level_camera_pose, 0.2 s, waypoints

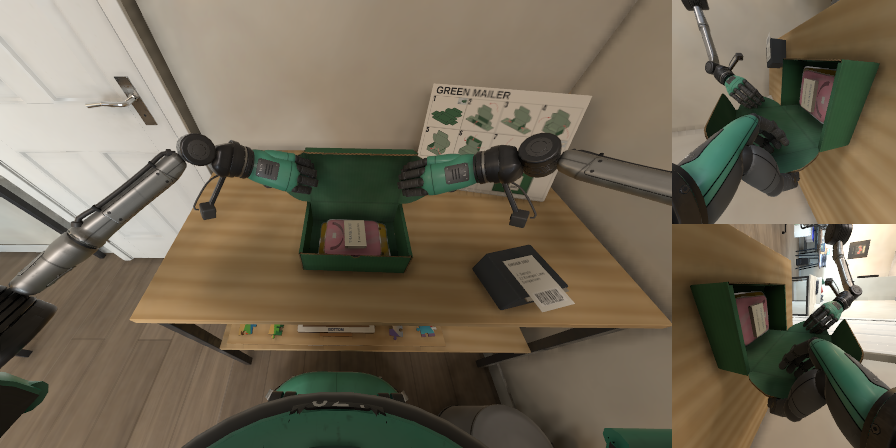R 192 358 408, -19 70 69, -96 0 -27, 45, tips 16 15 124, 21 74 125, 4 76 124, -12 75 122, -27 77 109. L -94 358 417, 22 71 67, -95 -1 32, 41, tips 16 -18 124, 21 -73 125, 4 -76 124, -12 -75 122, -28 -77 109. Base. Head 1 45. Camera 519, 0 77 63, 100 0 0
R548590352481570569404500473045t500500500i500500500m500500500r500500500l500500500 L477589354522571567405499532041t500500500i500500500m500500500r500500500l500500500 B500500500 E500500

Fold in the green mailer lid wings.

R546590351486570570402500480026t500514499i500495499m500495500r500496500l500496500 L478589353517570569403499525025t500488499i500505500m500505500r500505500l500505500 E499500
